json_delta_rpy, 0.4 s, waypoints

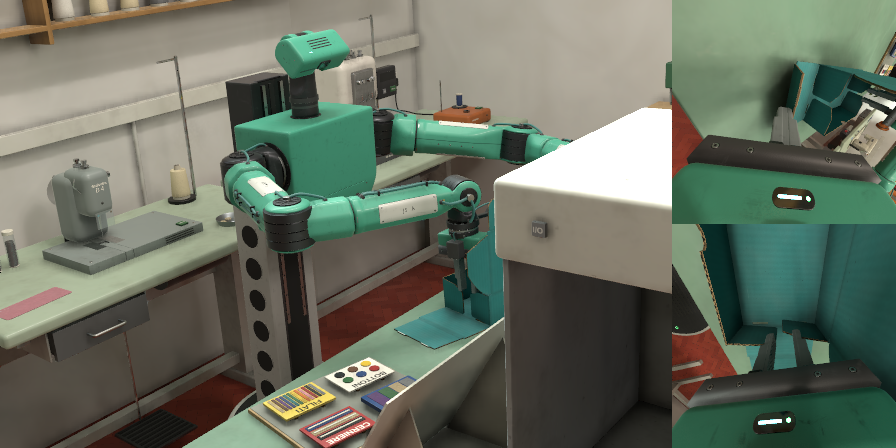R 630 -131 877, 7 0 -100, 100 -3 7, 25. L 711 218 859, -14 -63 -76, -18 -74 65, 0. Base. Camera 1647 -1607 1650, -65 69 -32, 74 66 -8

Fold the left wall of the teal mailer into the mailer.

{"right": {"position": {"x": 0.4, "y": -2.7, "z": -16.2}, "rotation": {"roll": -0.1, "pitch": 1.3, "yaw": -0.3}, "grip": 0.24}, "left": {"position": {"x": -12.3, "y": -54.7, "z": 47.5}, "rotation": {"roll": -2.4, "pitch": -8.6, "yaw": 7.7}, "grip": 0.29}}
